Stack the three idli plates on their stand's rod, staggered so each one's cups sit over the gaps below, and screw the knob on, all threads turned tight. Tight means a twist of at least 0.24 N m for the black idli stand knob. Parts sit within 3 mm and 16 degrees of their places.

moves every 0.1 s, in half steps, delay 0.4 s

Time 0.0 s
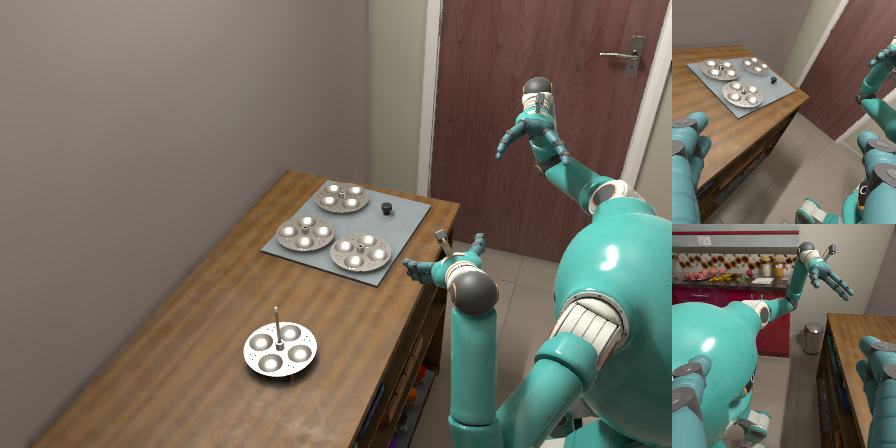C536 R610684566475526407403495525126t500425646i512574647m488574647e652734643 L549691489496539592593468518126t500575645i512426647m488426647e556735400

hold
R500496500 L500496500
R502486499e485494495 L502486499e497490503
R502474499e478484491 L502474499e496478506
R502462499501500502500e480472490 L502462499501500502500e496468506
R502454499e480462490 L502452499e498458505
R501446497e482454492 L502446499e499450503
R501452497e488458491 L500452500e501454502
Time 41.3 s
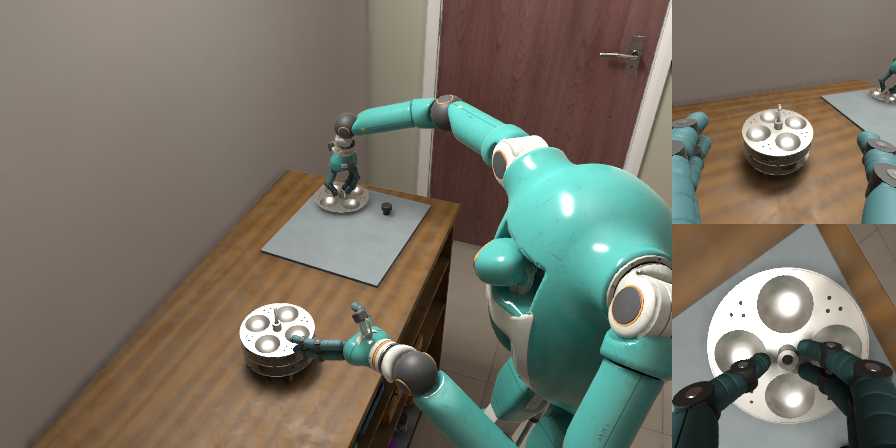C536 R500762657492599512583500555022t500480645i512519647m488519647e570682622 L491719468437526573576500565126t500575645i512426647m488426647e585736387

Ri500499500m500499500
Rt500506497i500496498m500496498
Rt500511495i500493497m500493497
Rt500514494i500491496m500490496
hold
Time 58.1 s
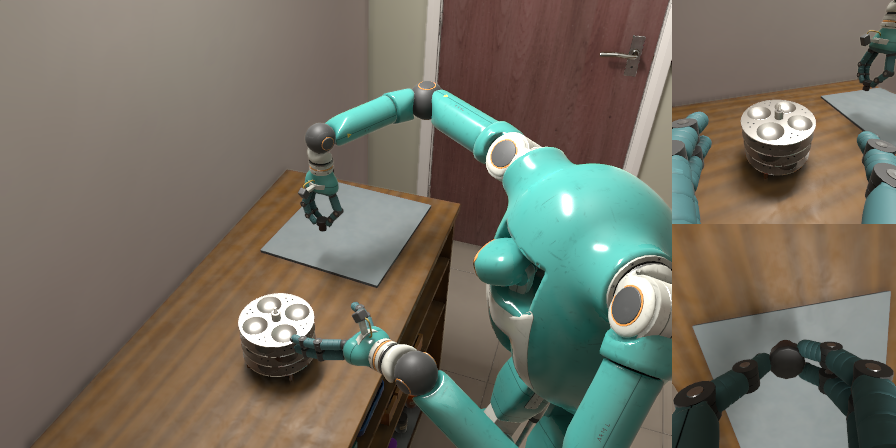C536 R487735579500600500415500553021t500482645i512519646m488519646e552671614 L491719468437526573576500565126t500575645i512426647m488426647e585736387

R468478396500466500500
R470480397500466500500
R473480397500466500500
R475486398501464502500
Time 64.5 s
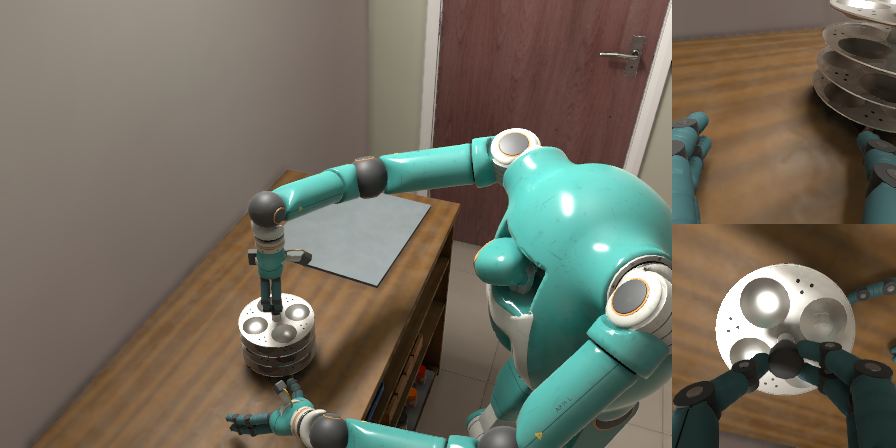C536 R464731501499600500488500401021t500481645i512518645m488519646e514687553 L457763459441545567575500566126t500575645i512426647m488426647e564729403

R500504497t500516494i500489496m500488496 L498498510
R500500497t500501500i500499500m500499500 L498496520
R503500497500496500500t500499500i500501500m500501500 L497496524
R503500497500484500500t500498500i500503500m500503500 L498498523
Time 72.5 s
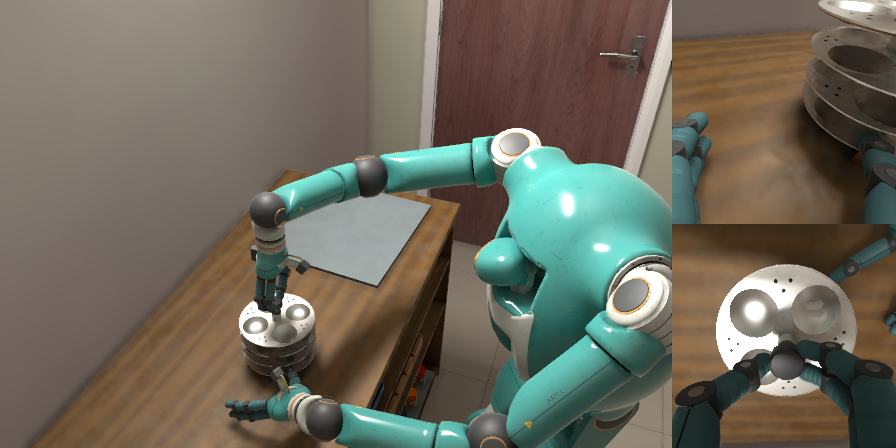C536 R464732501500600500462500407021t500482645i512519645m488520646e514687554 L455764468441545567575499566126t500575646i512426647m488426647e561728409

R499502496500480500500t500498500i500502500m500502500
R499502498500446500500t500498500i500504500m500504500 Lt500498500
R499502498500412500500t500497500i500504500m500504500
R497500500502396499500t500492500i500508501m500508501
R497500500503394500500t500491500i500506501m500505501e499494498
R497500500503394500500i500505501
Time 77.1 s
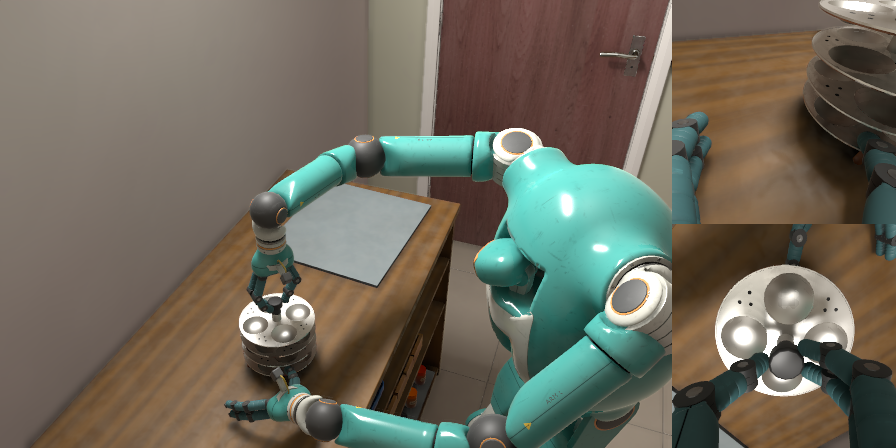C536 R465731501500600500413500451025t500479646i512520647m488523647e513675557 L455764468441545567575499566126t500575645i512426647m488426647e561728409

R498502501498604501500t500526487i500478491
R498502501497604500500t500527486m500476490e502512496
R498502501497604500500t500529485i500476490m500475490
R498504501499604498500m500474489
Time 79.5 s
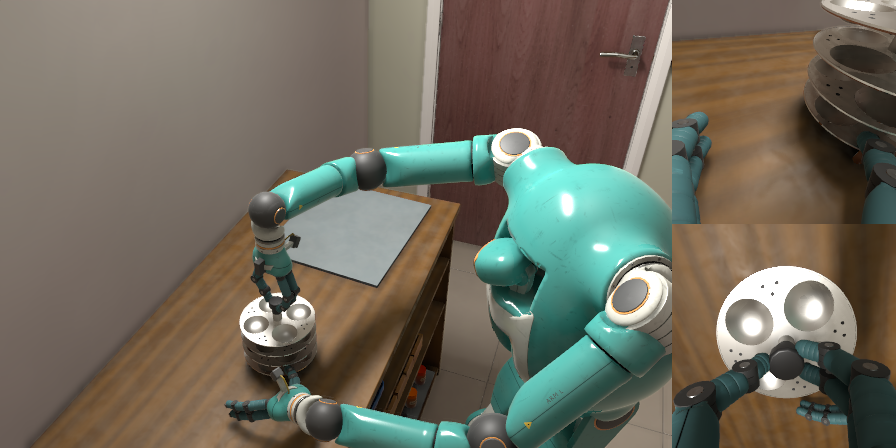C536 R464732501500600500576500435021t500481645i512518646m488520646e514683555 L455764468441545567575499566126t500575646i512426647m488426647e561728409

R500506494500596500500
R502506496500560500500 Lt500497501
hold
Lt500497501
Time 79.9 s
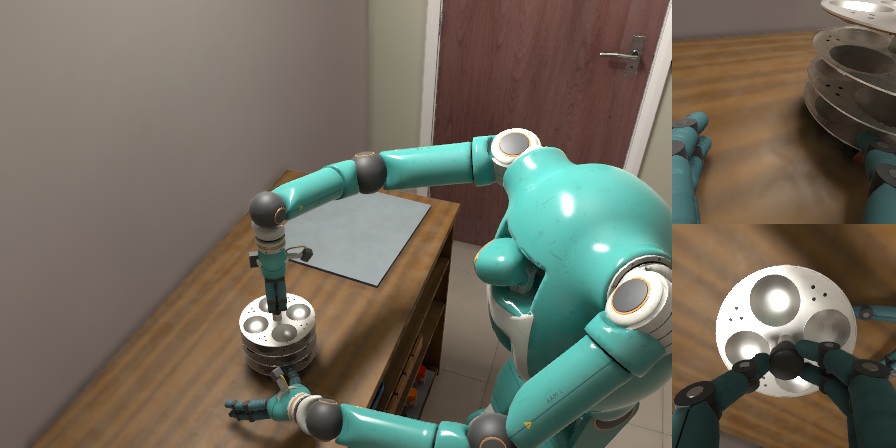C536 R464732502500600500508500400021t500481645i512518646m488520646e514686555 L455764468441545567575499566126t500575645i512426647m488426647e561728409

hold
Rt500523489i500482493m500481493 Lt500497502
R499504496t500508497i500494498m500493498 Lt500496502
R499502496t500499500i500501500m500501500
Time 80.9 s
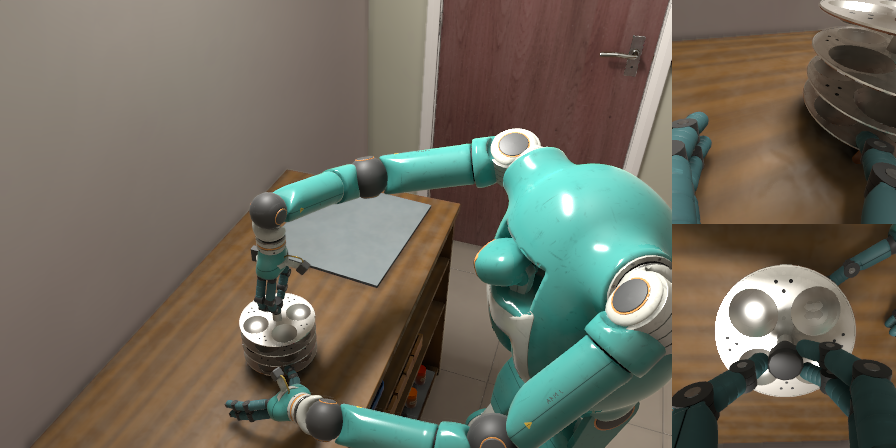C536 R465732501500600500464500407025t500478645i512519646m488521646e514687554 L455764468441545568575499566126t500574646i512426647m488426647e561728409

R498502501502394499500t500498500
R497502500501392502500
R499502498500392500500t500501500
R499500498502392499500
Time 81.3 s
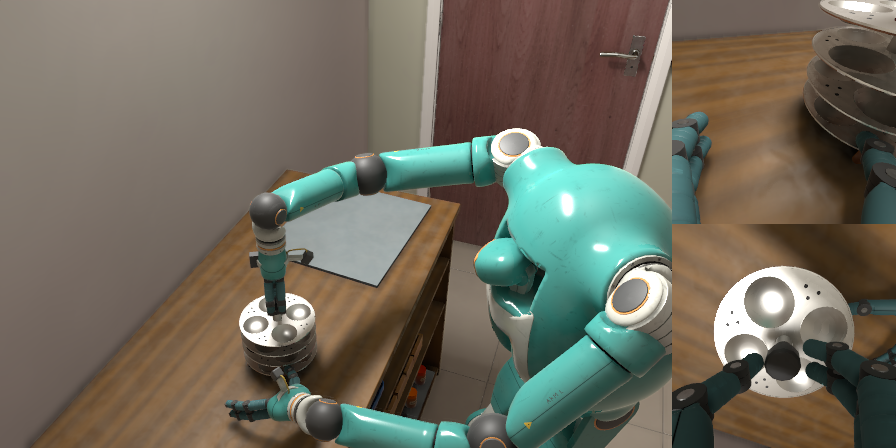C536 R464732501500600500521500402039t500471645i512526646m488528646e514685554 L455764468441545567575499566126t500574646i512426647m488426647e561728409

R498500501503392500500 Lt500498501
R500502500503392500500
R499502498502392499500
R499500498502392499500
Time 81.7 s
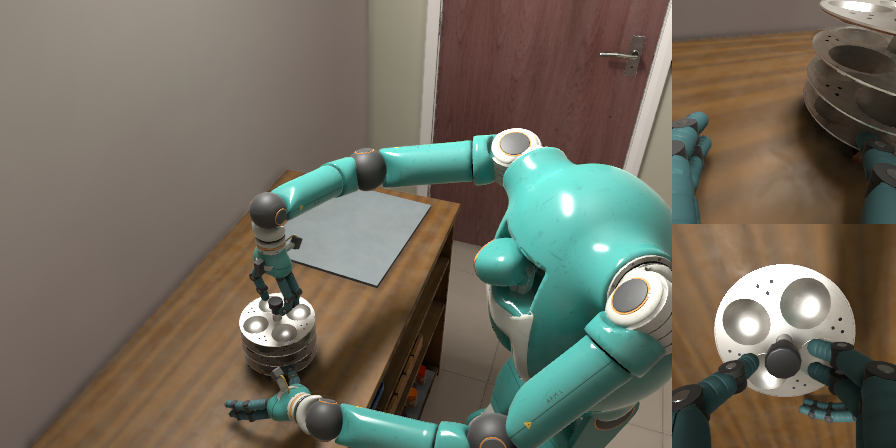C536 R464732501500600500585500448042t500469645i512529646m488529646e514683555 L455764468441545567575499566126t500574646i512426647m488426647e561728409

R500502500503394500500
R499502498503392500500e500500500
R499500498502392499500
R502502499502392499500
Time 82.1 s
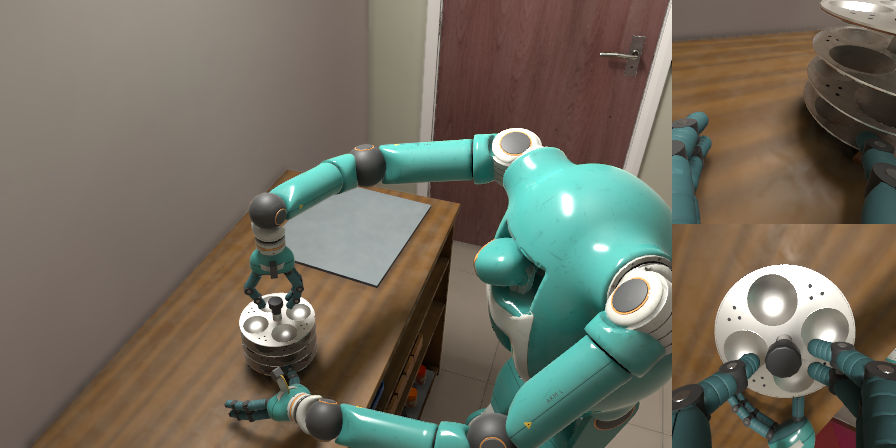C536 R464732501500600500596500527042t500470645i512529646m488529646e514680555 L455764468441545567575499566126t500575646i512426647m488426647e561728409

R500500500502392499500 Lt500499500
R500500500502392499500
R500500500500394500500
R500502500502394499500
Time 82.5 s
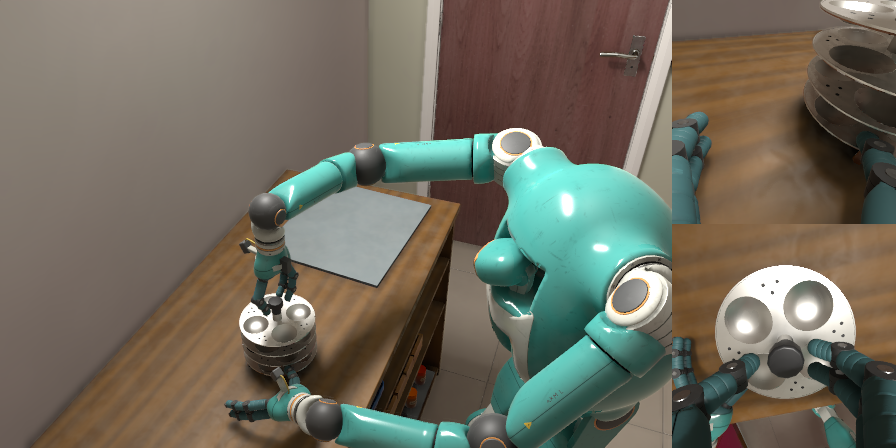C536 R464732500500600500546500589042t500470645i512529646m488529646e513680555 L455764468441545567575499566126t500575646i512426647m488426647e561728409

R500500500503392500500
R500500500503392500500
R500500500502392499500 Lt500498501
R500502500502392499500
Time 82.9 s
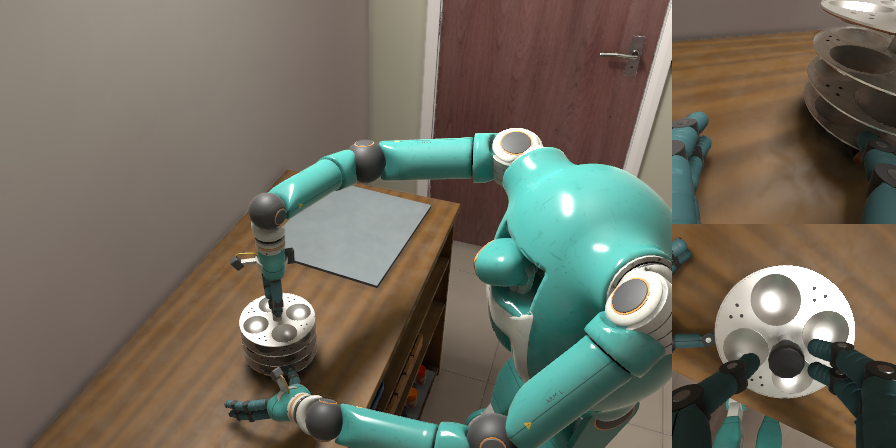C536 R464732500500600500467500595042t500470645i512529646m488529646e513678556 L455764468441545567575499566126t500575645i512426647m488426647e561728409

R501502502500392500500
R500500503502394499500
R498500501503392500500 Lt500497501
R500502500503400500500
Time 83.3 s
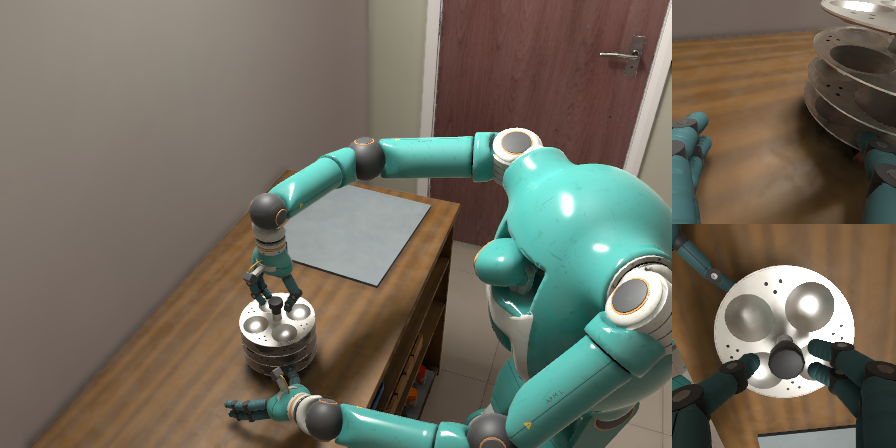C536 R465732500500600500409500541042t500470645i512529646m488529646e513677556 L455764468441545567575499566126t500575645i512426647m488426647e561728409

R500502500502438499500
R498500501500478500500
hold
hold
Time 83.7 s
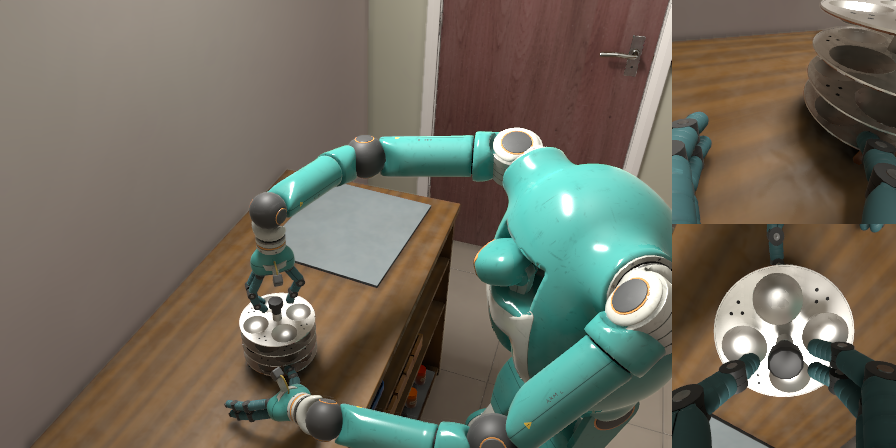C536 R465732501500600500408500462042t500470645i512529646m488529646e513675557 L455764468441545567575499566126t500575646i512426647m488426647e561728409

R500500500500498500500t500504500i500497500m500496500
R501500502t500505500i500496500
Rt500505500m500495500
R498502501499502498500t500505500i500496500m500496500 Lt500497501
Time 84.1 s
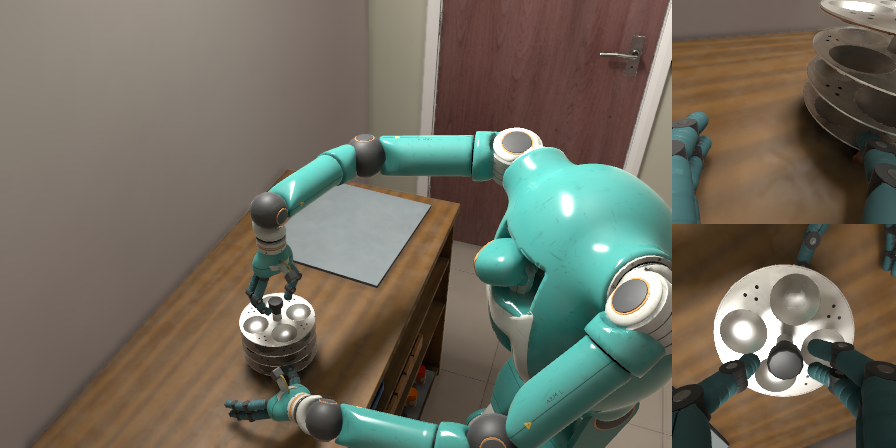C536 R465732501499600500422500438042t500470645i512529646m488529646e513675557 L455764468441545567575499566126t500575646i512426647m488426647e561728409

R498502501499504498500t500505500i500496500m500496500
R500500500500506500500t500505500i500496500m500496500
R500500500500508500500t500505500i500496500m500496500 Lt500496502
R500500500500512500500t500505500i500496500m500501500
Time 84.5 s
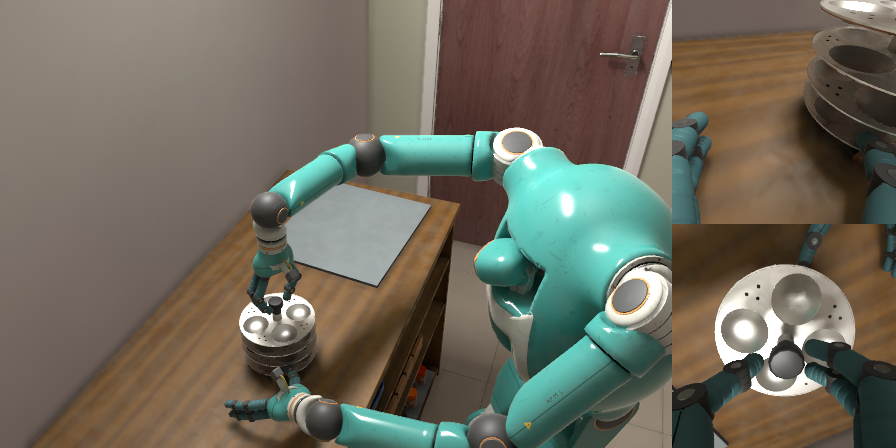C536 R465732501499600500423500437034t500474645i512526646m488525646e513675557 L455764468441545567575499566126t500575646i512426647m488426647e561728409

R500500500500522500500t500499500i500499501m500501500
R499502498500536500500t500511496i500493498m500491497
R499502498500566500500t500522490i500484494m500481494e500510497
R499502498498592501500t500523490i500484494
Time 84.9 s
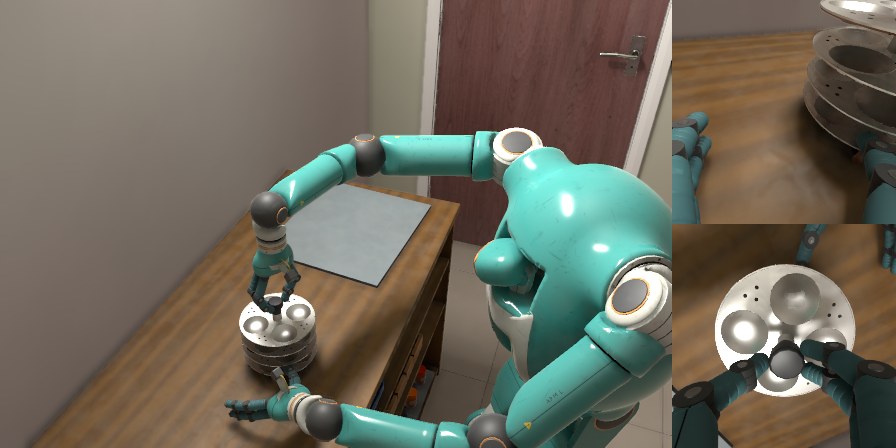C536 R465732501500600500420500440026t500479646i512522646m488522647e513675557 L455764468441545567575499566126t500574646i512426647m488426647e561728409

R497502500497604500500t500522490i500483494m500482494 Lt500497501
R498502501497606500500t500524489i500482494m500481494
R498502501499606498500t500526487i500480492m500479492 Lt500498500
R498504501500600500500t500529485i500478491m500477491
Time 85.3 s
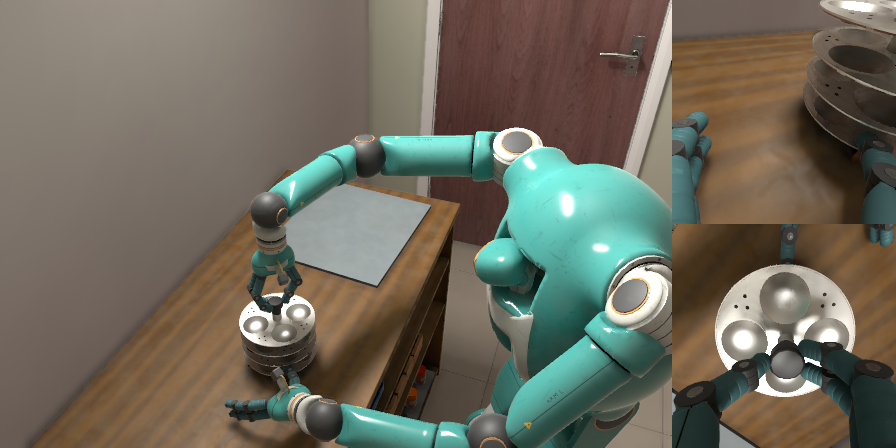C536 R465732501500600500405500468022t500481645i512520646m488521646e513676557 L455764468441545568575499566126t500574646i512426647m488426647e561728409

R498504501500562500500t500530484i500477490m500476490 Lt500498501
R500502503500522500500
R500502503500504500500t500529484
hold
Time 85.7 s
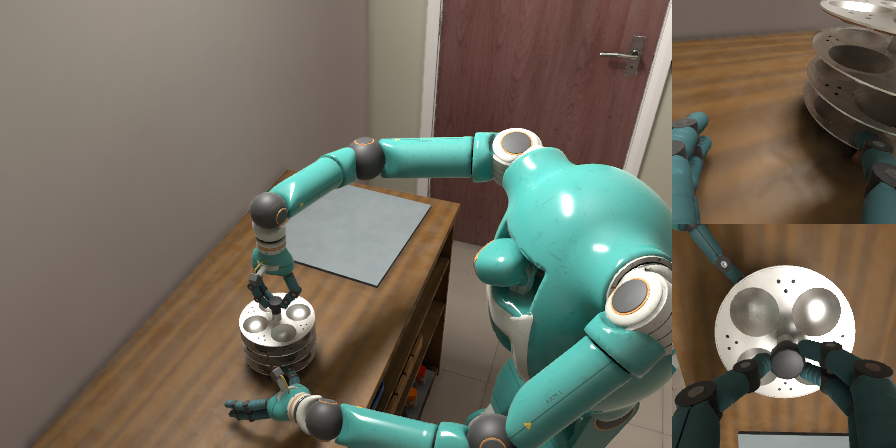C536 R465732501500600500411500545021t500482645i512519646m488521646e513677557 L455764468441545567575499566126t500574646i512426647m488426647e561728409

R500502503500504500500
R500504503500534500500
R500504503497568500500 Lt500499500
R500504503497582500500
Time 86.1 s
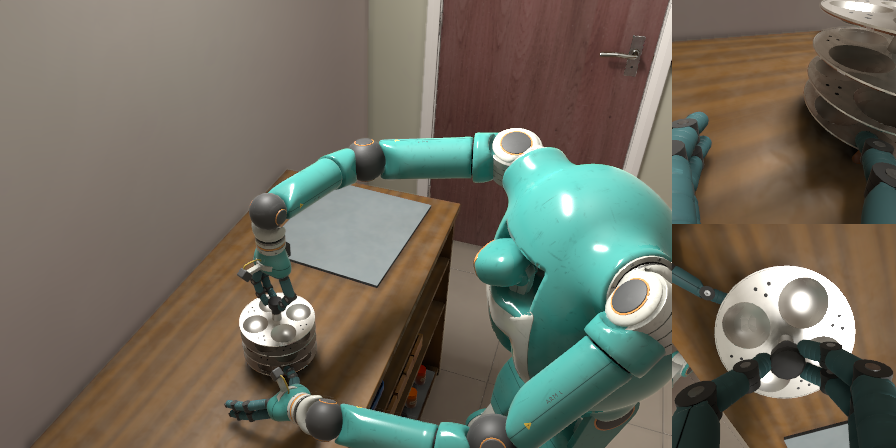C536 R464732500500600500427500568021t500482645i512519646m488520646e513677556 L455764468441545567575499566126t500574646i512426647m488426647e561728409

R500504503499584498500
R501506504499586498500 Lt500499500
R503506503500580500500
R503506503500550500500
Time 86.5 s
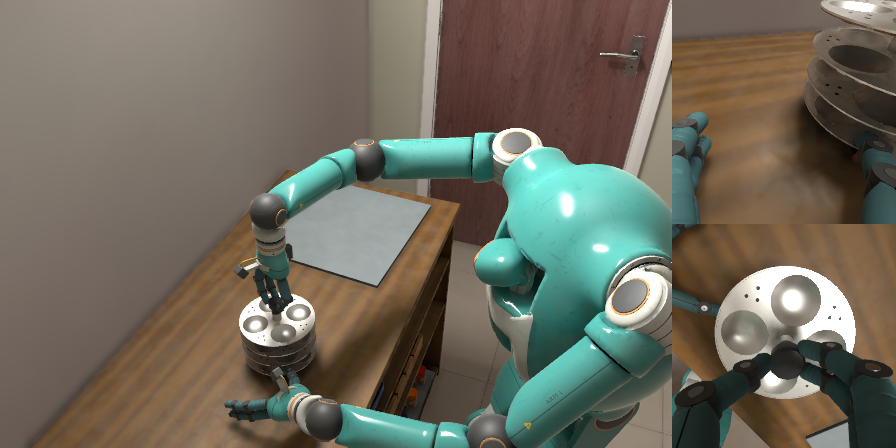C536 R464732500500600500446500584021t500482645i512519646m488520646e513678556 L455764468441545567575499566126t500574646i512426647m488426647e561728409

hold
hold
Lt500498501
R504506502499504498500
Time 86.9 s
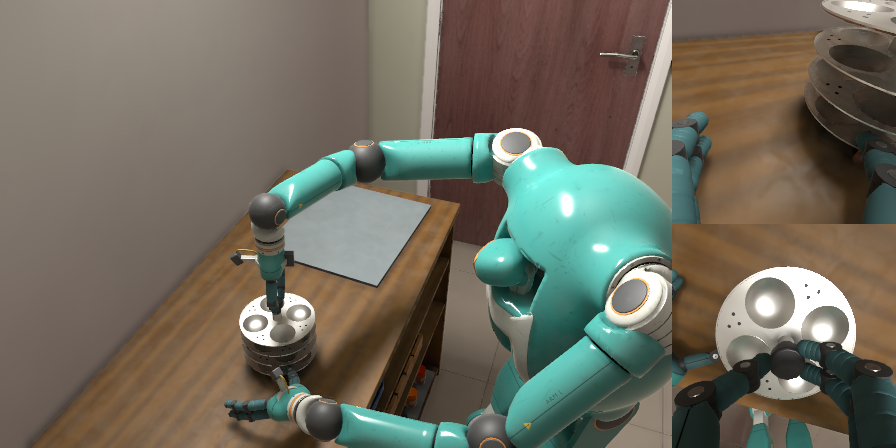C536 R464732501499600500506500600021t500482645i512519646m488520646e513678556 L455764468441545567575499566126t500574645i512426647m488426647e561728409

R503506503499522498500
R501506502500540500500 Lt500497501
R503506500500548500500
R503506500499548498500
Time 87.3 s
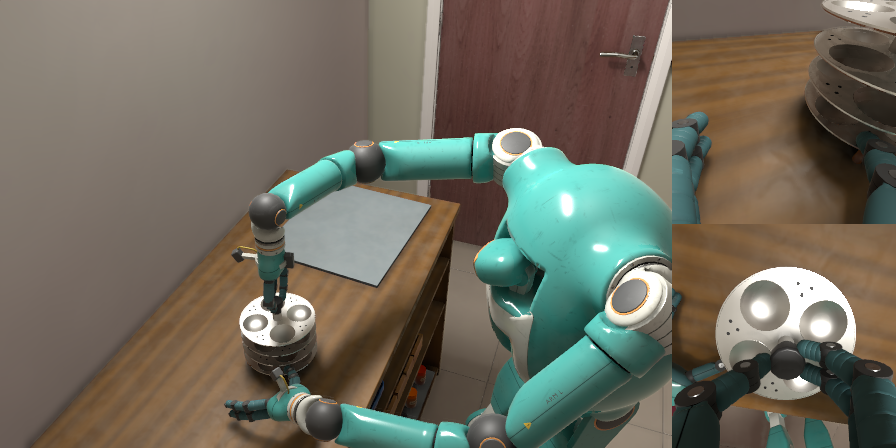C536 R464732501499600500514500599021t500482645i512519646m488520646e513678556 L455764468441545567575499566126t500574645i512426647m488426647e561728409

R501506502499530498500
Lt500497501
Lt500497502
hold
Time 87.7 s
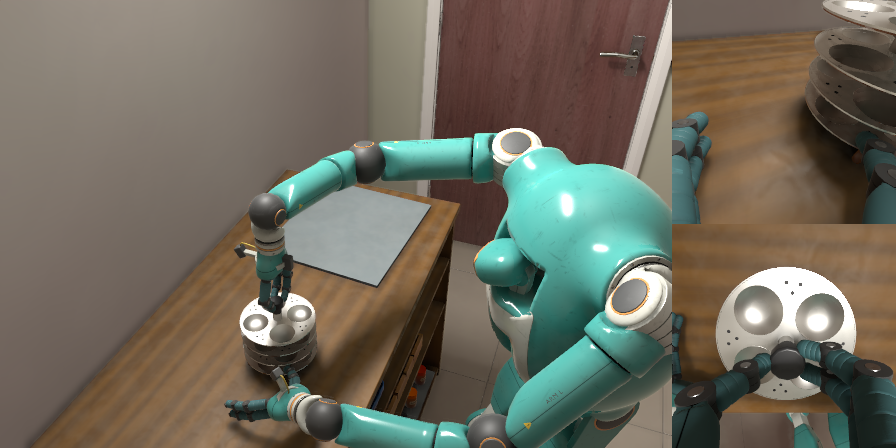C536 R464732501500600501538500593021t500482645i512519646m488520646e513679556 L455764468441545567575499566126t500574646i512426647m488426647e561728409

R502506499498504501500e501512502
R502506499498516501500
R502506499500530500500
R500506500500536500500 Lt500498500
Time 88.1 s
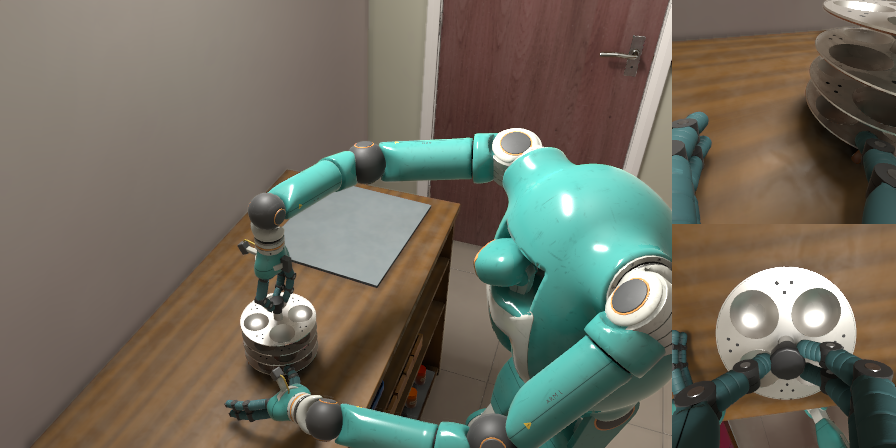C536 R464732501500600500550500587021t500482645i512519646m488520646e513679556 L455764468441545567575499566126t500574646i512426647m488426647e561728409

R500506500498534501500
R500506500498522501500 Lt500499500
hold
Lt500499500
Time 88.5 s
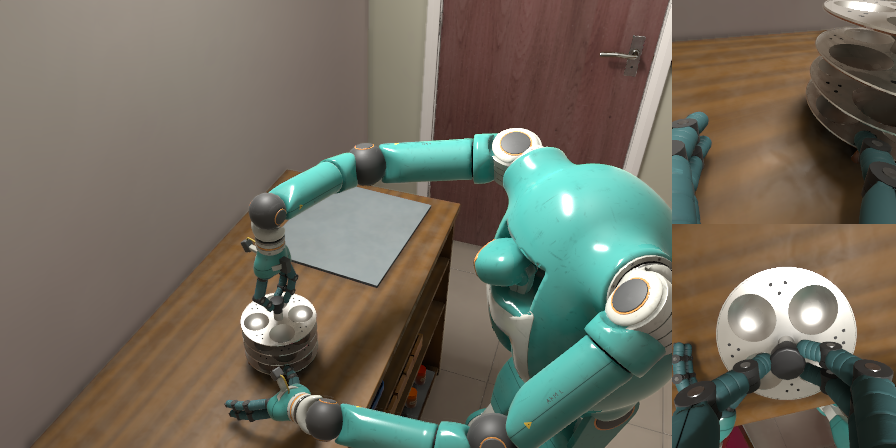C536 R464732501500600501562500578021t500482645i512519646m488520646e514680556 L455764468441545567575499566126t500573647i512426647m488426647e561728409

hold
R500506497500504500500 Lt500499500
R499506498499520498500
R499506498497538500500 Lt500499501
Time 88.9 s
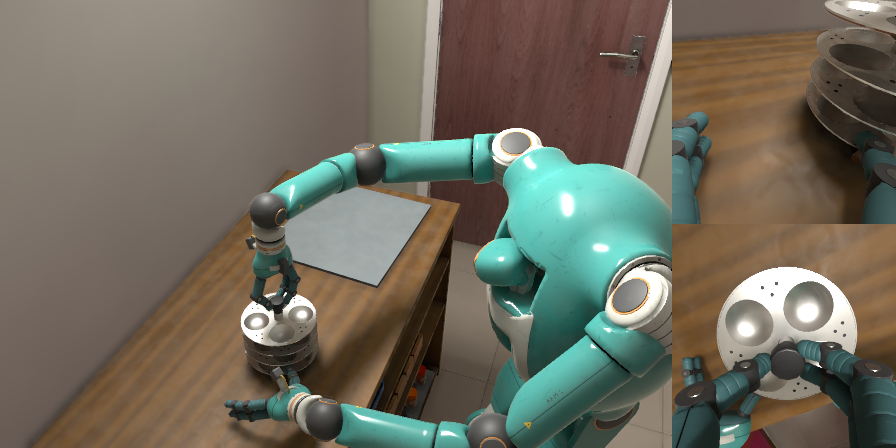C536 R464732501500600500571500570021t500482645i512519646m488520646e514680556 L455764468441545567575499566126t500574646i512426647m488426647e561728409

R499506498498546501500
R499506498498544501500 Lt500499501
R500506497500528500500
R499506498500512500500
hold
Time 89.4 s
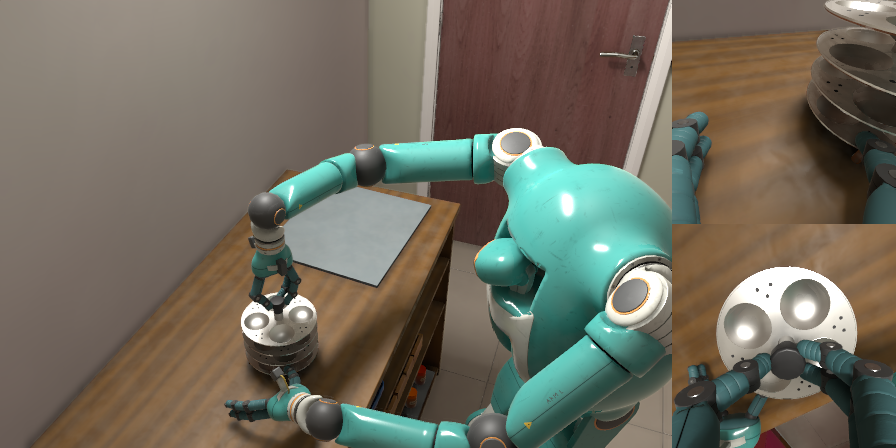C536 R464732501500600500581500559021t500482645i512519646m488520646e514681556 L455764468441545567575499566126t500574646i512426647m488426647e561728409

hold
R497504497498500501500t500515494i500488496m500488497
R497500497498498501500t500500501i500499500m500499500 Lt500501499
Rt500498500i500501500m500501500 L502506499
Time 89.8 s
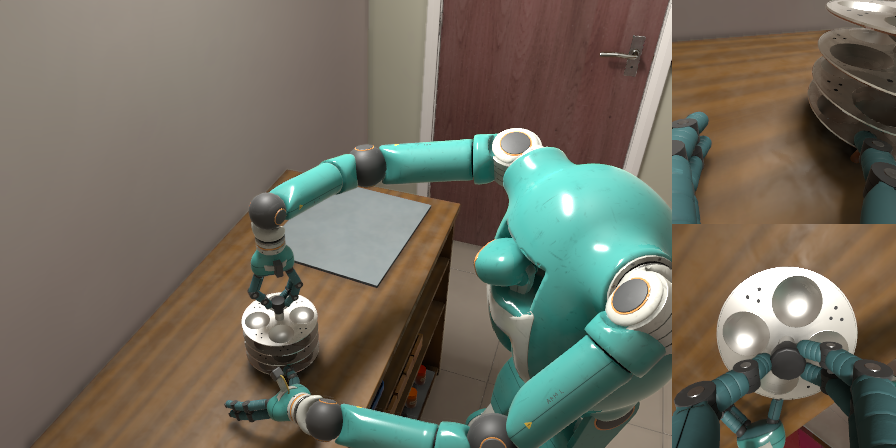C536 R465732501501600501591499542021t500482645i512519646m488521646e514681556 L455764468441545567575499566126t500573647i512426647m488426647e561728409

R499502498500498500500t500497500i500502500m500502500 L502504499t500502499
R499502498500496500500t500497499i500504500m500503500 L503498497
R500498497500496503500t500491500i500508500m500507500 L505494493
R500482497t500483500i500519500m500518500 L506492482
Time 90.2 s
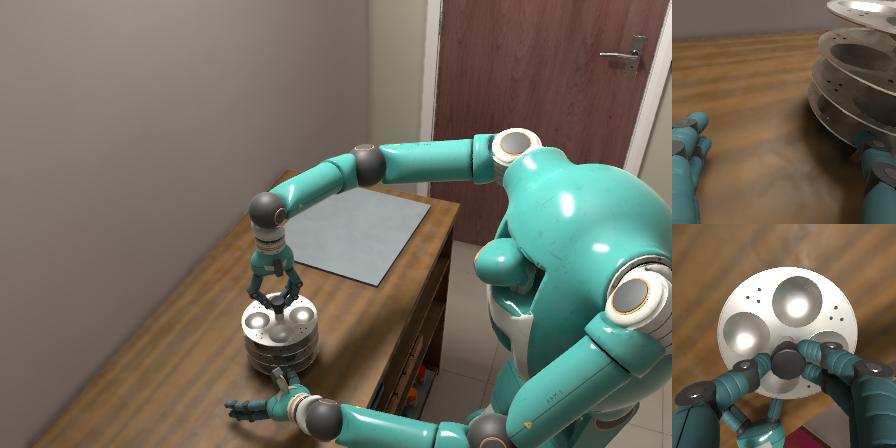C536 R464732501500600500591500542023t500481645i512520646m488522646e514681556 L455764468441545567575499566126t500573646i512426647m488426647e561728409

R500468500500498500500t500476501i500526500m500524500 L509494474
R503464500t500474500i500525500m500524500 L514494470
R508466504500500503500m500515500 L518490466
R521468506496500508500 L528480458e529508463
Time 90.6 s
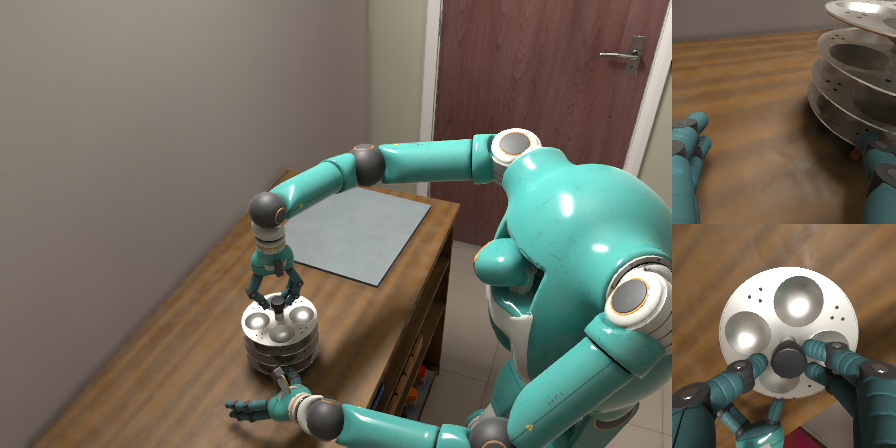C536 R464731501499600500590501544035t500475645i512526646m488527646e514681556 L455763467441545567575500566126t500575646i512426647m488426647e562728407

R536468512493500514500t500496500 L535470452e537508453
R551468517491500521500i500501500 L538468452
R562468521492500525500 L538472455502502499500
R559470521492500525500 L527478467
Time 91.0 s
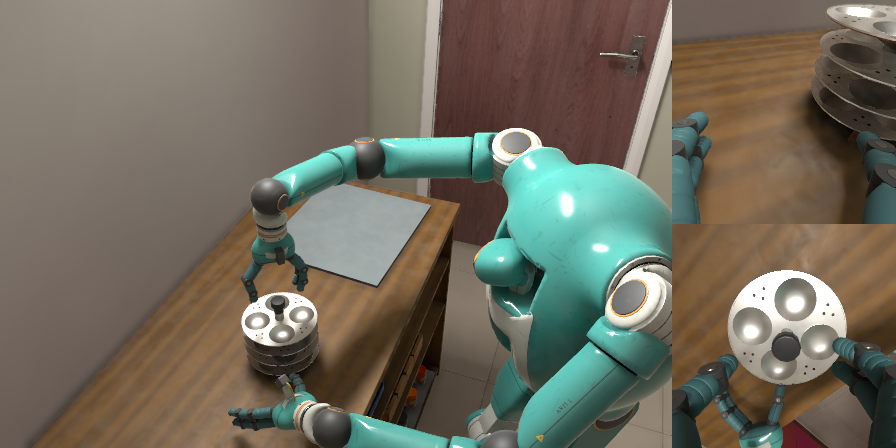C536 R465723501497600500589502545087t500448645i512552646m488552647e513677557 L459760459441545567575500566126t500575645i512426647m488426647e565729401

R550474516493500519500 L518486477
R536484512495500512500 L507494489
R522490508496500508500
R511496504 L500502500
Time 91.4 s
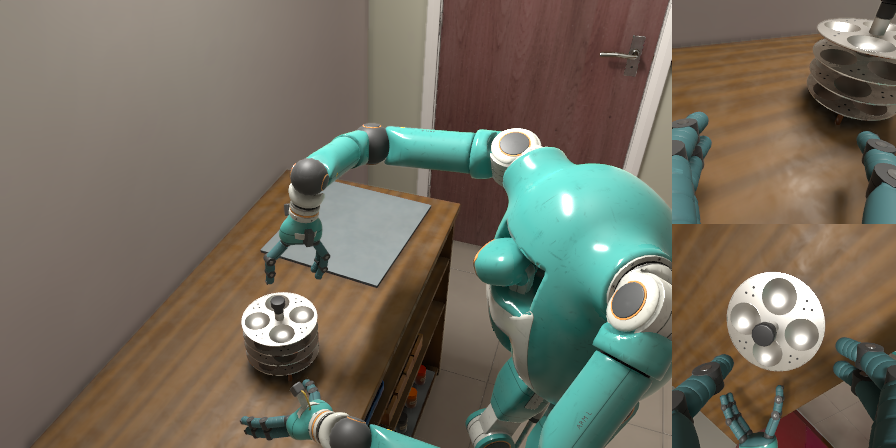C536 R476715505480598494587520544090t500446645i512553646m488553647e518676572 L467753449441545567575500566126t500575645i512426647m488426647e573730390

hold
hold
hold
hold
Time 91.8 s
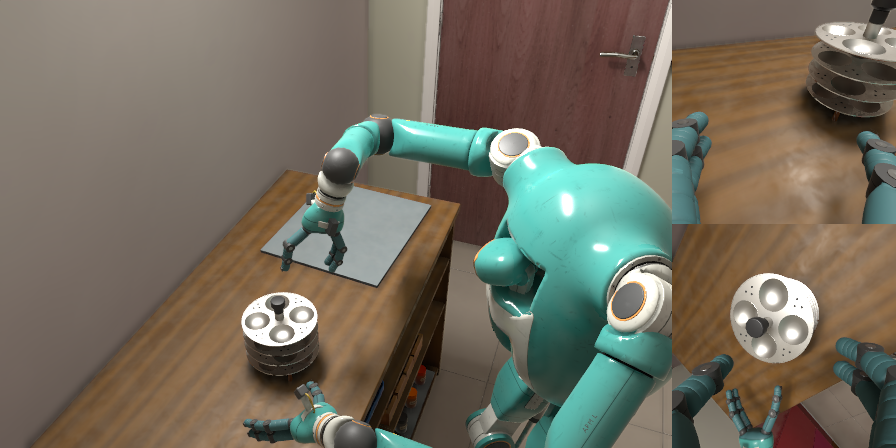C536 R483712508470595490585531543090t500446646i512553646m488553647e522675581 L468752447441545567575500566126t500575645i512426647m488426647e575730387

hold
hold
hold
hold
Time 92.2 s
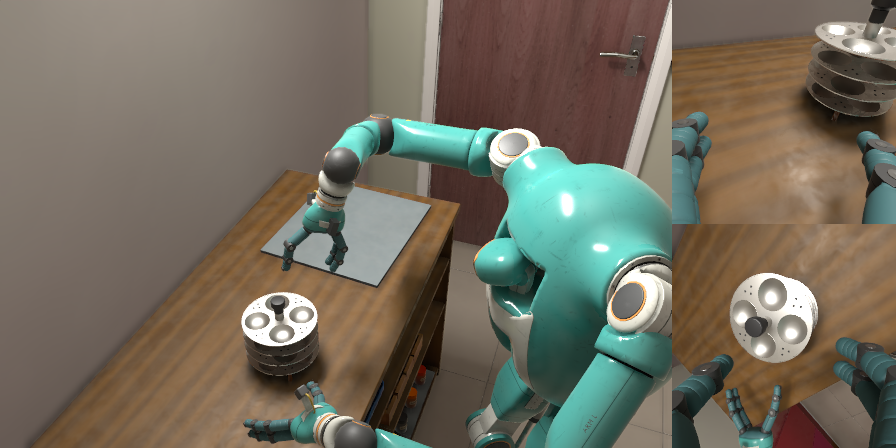C536 R483712508471595490585530543090t500446646i512553646m488553647e522675582 L468752447441545567575500566126t500575645i512426647m488426647e575730387

hold
hold
hold
hold
